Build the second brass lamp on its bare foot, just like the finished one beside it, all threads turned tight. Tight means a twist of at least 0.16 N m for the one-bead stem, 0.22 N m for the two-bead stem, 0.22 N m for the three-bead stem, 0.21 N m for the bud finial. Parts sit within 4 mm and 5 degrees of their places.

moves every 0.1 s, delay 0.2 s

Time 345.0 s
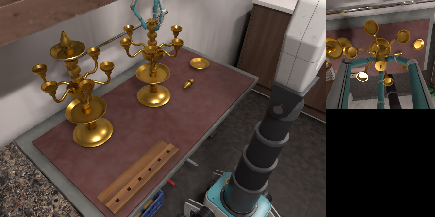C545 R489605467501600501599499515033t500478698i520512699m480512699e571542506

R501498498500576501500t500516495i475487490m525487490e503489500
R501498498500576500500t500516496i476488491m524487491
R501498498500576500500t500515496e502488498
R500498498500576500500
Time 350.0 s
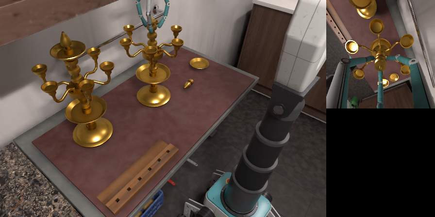C545 R489606467500600500491500600044t500472699i524515699m475514699e574515498

R500499498500426500500t500499500i501500500
R500499498500426500500m499500500e499520510
R500499498500426500500
R500499499500426500500e499518508
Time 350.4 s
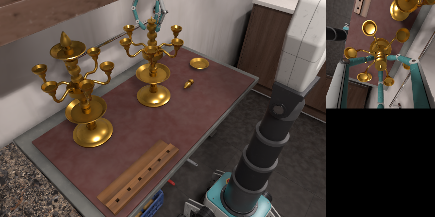C545 R489605467500600500427500568046t500471699i525515699m475515699e574520501

R500499498500426500500
R500499498500426500500
R500500498500426500500e497517505
R500499498500426500500
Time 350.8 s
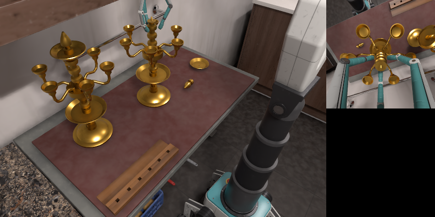C545 R489605467500600499400500491047t500470699i525515699m474515699e574526504

R500499498501426500500
R500499498501426500500e498514503
R500499498501426500500
R500499499500426500500
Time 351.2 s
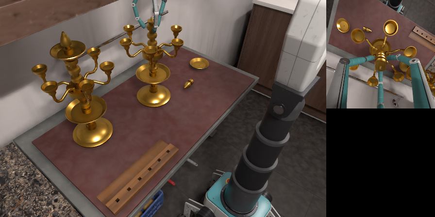C545 R489605467500600500448500414047t500470699i525515699m474515699e573533506

R500499498500426500500e499513503
R500499498500426500500
R500499498500426500500
R500500497500426500500e498511501
